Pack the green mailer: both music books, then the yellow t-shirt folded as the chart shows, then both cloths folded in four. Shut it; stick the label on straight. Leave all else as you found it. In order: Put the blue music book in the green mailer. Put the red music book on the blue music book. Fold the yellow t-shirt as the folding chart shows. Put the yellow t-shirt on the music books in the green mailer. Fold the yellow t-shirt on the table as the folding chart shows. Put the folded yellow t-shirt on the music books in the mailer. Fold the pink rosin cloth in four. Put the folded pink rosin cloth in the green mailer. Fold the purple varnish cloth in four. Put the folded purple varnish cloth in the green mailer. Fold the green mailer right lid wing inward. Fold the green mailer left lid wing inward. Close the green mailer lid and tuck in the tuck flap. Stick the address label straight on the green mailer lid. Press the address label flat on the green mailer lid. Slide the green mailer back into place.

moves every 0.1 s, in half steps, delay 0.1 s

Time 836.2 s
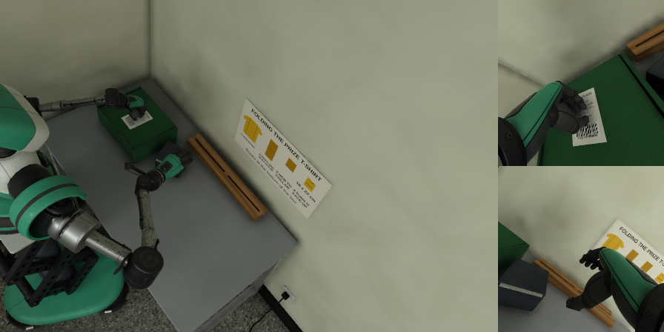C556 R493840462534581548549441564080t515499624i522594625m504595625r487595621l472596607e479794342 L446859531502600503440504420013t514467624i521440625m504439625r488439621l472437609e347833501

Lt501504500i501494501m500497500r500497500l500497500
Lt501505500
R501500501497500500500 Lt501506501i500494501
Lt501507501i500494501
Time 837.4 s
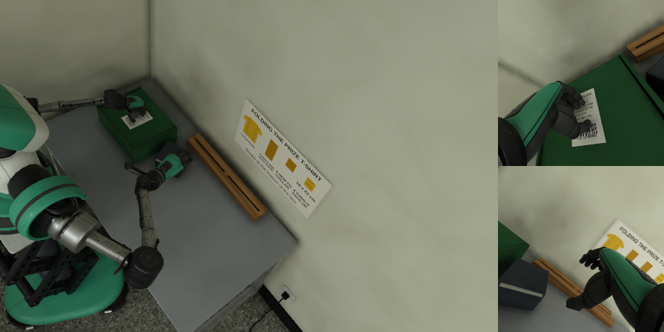C556 R493840462534581547549442565080t515499624i522594625m504595625r487595621l472596607e480794342 L446859531504600503440505420035t516479624i520427625m504430625r487430621l472428610e346834501

Lt499512501i500489500m500495500r500495500l500494500
Li501490500
Lt499512500i501490499m500495500r500495500l500495500
L499512499t498512500i501499500r500496500
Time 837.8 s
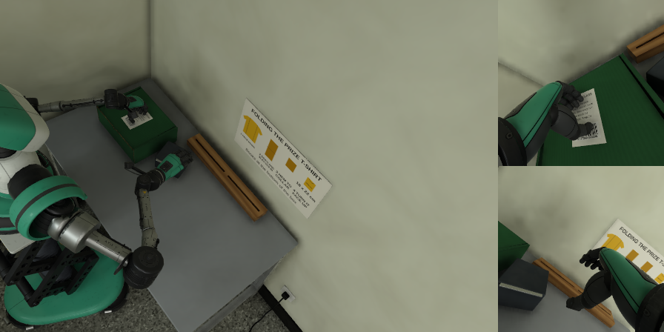C556 R494840463534581547549442565080t515499624i522594625m504595625r487595621l472596607e480794342 L446859531504600503440504420048t516483624i521416625m504425625r487424621l472422610e347833501

L497512497501500501500t498515499i500502500m500495500r500494500l501495500
Lt498513500i500504501m500495501r500496500
Lt499513499i500502500m500493500r500495500l500495500
L497510500m500493500
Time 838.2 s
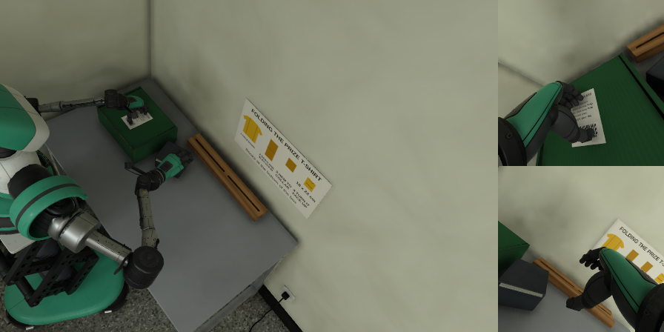C556 R493840463534581547549442565080t515499624i522594625m504595625r487595621l472596607e480794342 L446859531504600504440505420065t514497624i521415625m504420625r487419621l473416610e346834501

Lt500506499i500499500m500490500r500495500l500495500
L497512500m500493500
Lt501492501i500502500m500499500
Lt501483501i500506500m500504500
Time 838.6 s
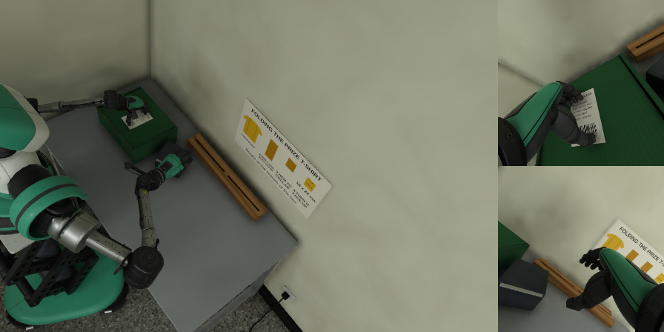C556 R493840462534581547549442565080t515499624i522594625m504595625r487595621l472596607e480794342 L446859531504600504440506420074t514502623i521414625m504412625r487414621l472411609e346834501

Lt501475501i500511500m500507500
L500512503t502472500i499513500m500507500
Lt501479499i500508500m500504500l500499500
Lt501492500i500498500m500499500r500498500
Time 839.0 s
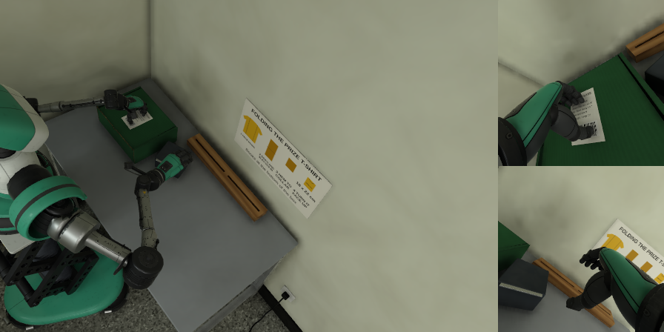C556 R493840462534581547549442565080t515499624i522594625m504595625r487595621l472596607e480794342 L446859530503600503440504420047t515484625i521425625m504419625r487414621l472411609e347833501

L500512506t500507500i500489500m500493500r500497500l500498499
Lt500513500i500486500m500492500
L500510503t500515500i500488500m500494501
Lt500515500i500492500
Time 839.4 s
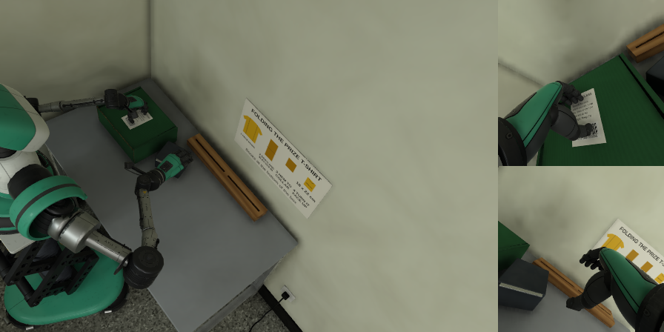C556 R494840463534581547549442565080t515499624i522594625m504595625r487595621l472596607e480794342 L446859531503600503440504420060t515487624i521412625m504412625r487411621l473413610e347833501

Lt500515499i500498500
Lt500510499i500501500l499496499
Lt500509499i500499500m500497500r500497500l499494498
Lt500501500m500497500
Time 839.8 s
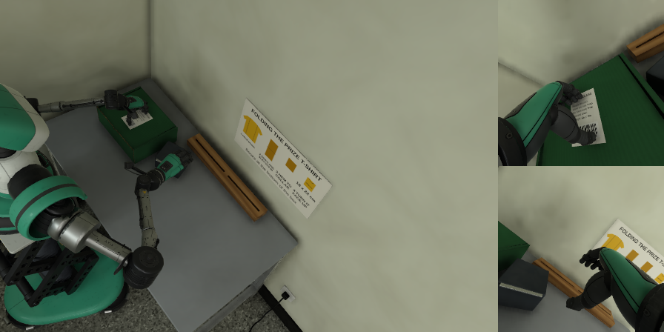C556 R493840463534581547549442565080t515499624i522594625m504595625r487595621l472596607e480794342 L446859531504600504440505420077t515502624i521410625m504410625r487410621l473410609e346834501

Li500495500m500493501r500495500l500494498
L499508501t500497501i500495500m500493501
Li500495500m500492501
Lt500498501i500499500
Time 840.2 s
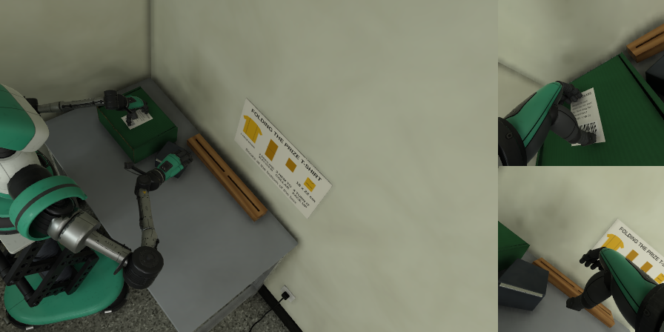C556 R493840462534581547549442565080t515499624i522594625m504595625r487595621l472596607e480794342 L446859531504600504440505420081t515502624i521405625m504408625r487406621l473405607e346834501

Li500501500m500493500
Lt500498500
hold
hold
L500508506t500494501i500503501m500502501
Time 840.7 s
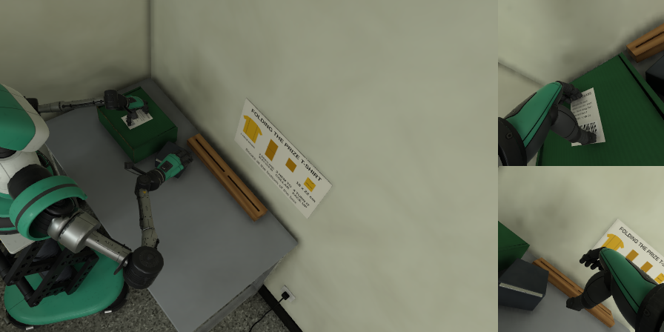C556 R493840462534581547549442565080t515499624i522594625m504595625r487595621l472596607e480794342 L446859531503600504440505420083t515502624i521406625m504404625r487406621l472404607e346834501

L502510510t500493501m500503501
L504510515t500494501i500502500
L506512520t500497500i500499499
L507512521t500501500i500497499m500498500r500499500
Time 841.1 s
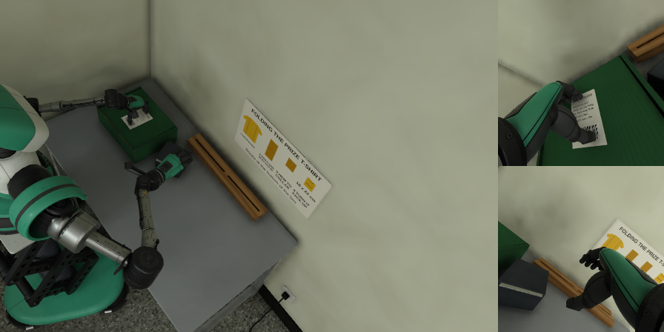C556 R493840462534581547549442565080t515499624i522594625m504595625r487595621l472596607e480794342 L447859533504600504440505420077t515501625i521409626m504410625r487406621l472404607e347833501

L509512522i500497500
L512512522i500498500m500494500
L513510521m499493501
L514510520m499492501
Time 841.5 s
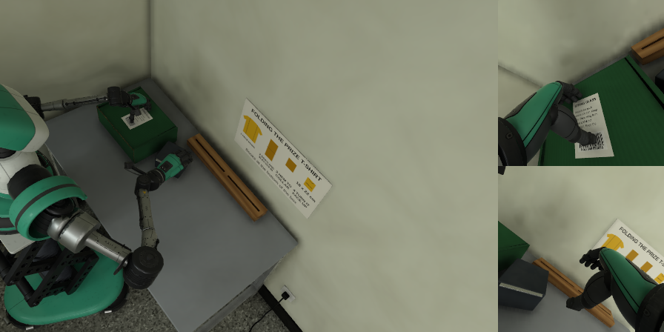C556 R493840462534581547549442565080t515499624i522594625m504595625r487595621l472596607e480794342 L449859536503600504440505420082t515504624i521406625m504409624r487405621l472404607e350832502

L516510521t500495501m499493501
L517512522m500492501
L517512522t500494501m500492501
L517512520m500492501
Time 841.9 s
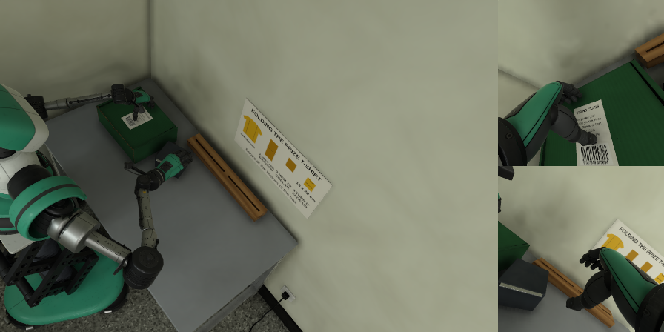C556 R493840462534581547549442565080t515499624i522594625m504595625r487595621l472596607e480794342 L452859540503600504440505420083t515504624i521406625m504407625r487405621l472404607e353830502

L516512518t500493500m500492501
L513512515
L510512513t501493500
L507512510
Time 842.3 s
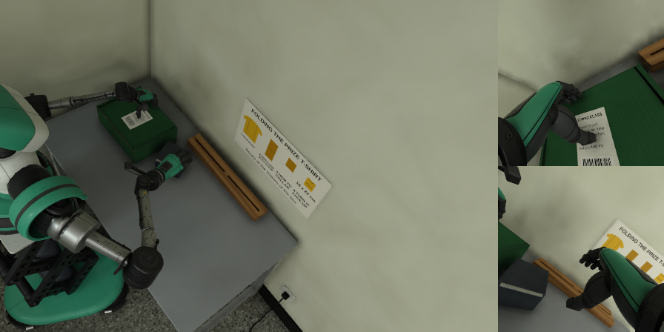C556 R493840462534581547549442565080t515499624i522594625m504595625r487595621l472596607e480794342 L455858542503600504440505420081t514501624i521406625m504405625r487405621l472404607e356829502

hold
Lt501496501
hold
Lt501497501m500495500
L500508503
L497498503497496500500m500497500
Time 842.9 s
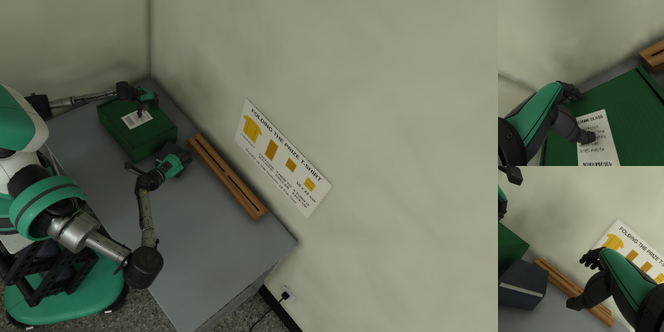C556 R493840462534581547549442565080t515499624i522594625m504595625r487595621l472596607e480794342 L455858543503600503440505420081t515499624i521406625m504402625r487405621l472404607e357829502

L494484500496492499500m500498500
L491472497497488497500t501500500m500501500
L490468493497486497500t500503500m500504500
L484474490496484496500m500505500
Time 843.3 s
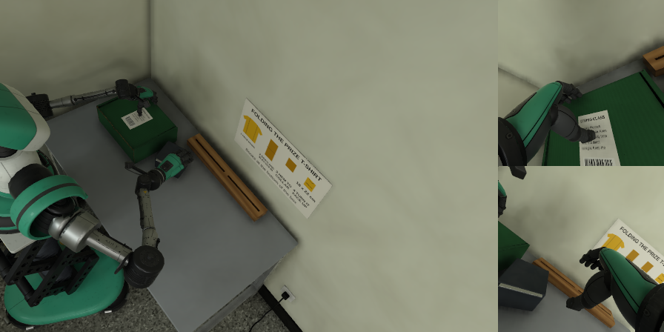C556 R494840463534581547549442565080t515499624i522594625m504595625r487595621l472596607e480794342 L454854542505600501446504416080t516498625i521406625m504402625r487405621l472404607e357829503

L480482486494480494500
L474490481494476492500
L468492475494472492500
L461492471494468492500
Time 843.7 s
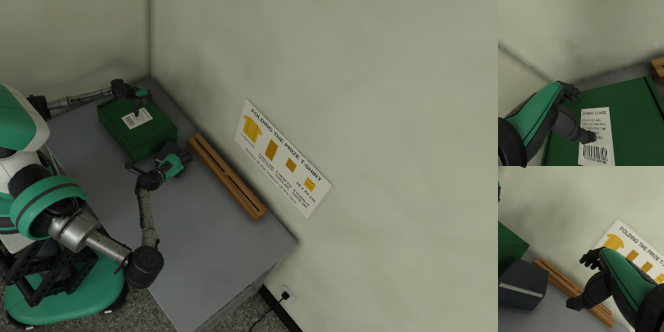C556 R494840463534581547549442565080t515499624i522594625m504595625r487595621l472596607e480794342 L449851538510599499461503408080t515501625i521406625m504406625r487405621l472404607e354832501

L457492467493466490500
L457494464494464489500
L456496463496464490500
L456498463496464490500e477520481
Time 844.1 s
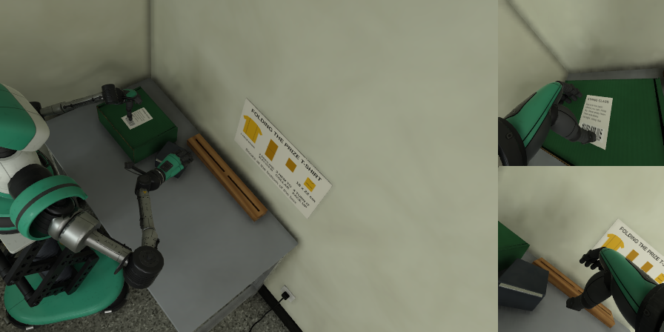C556 R494840463534581547549442565080t515499624i522594625m504595625r487595621l472596607e480794342 L440850531519598499486501401080t515501625i521406625m504406625r487405621l472404607e349837496

L457498464497466489500
L460500467498468490500
L460502464498468490500
L458504462500468489500
